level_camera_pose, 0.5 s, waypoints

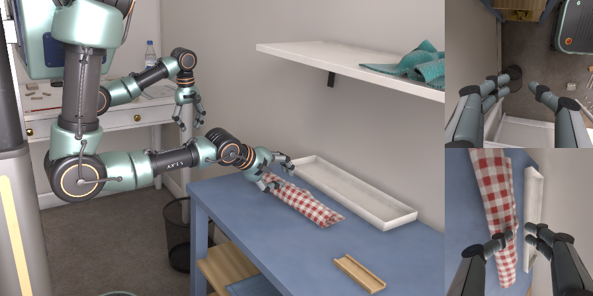R 176 466 916, 70 54 46, 45 -84 30, 19, tips 0 -19 145, 12 17 147, -12 18 147. L -98 465 1290, 9 99 6, -85 10 -51, 30, tips 0 24 145, 12 -23 147, -12 -23 146. Base. Camera 529, 1 39 92, 100 -3 0
R544616479570554546545416530019t500500500i500500500m500500500 L476616572509599506415510449030t500500500i500500500m500500500 B500500500

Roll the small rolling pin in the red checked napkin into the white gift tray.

R559616489569554547545416531020 L476616573509599506415511449031
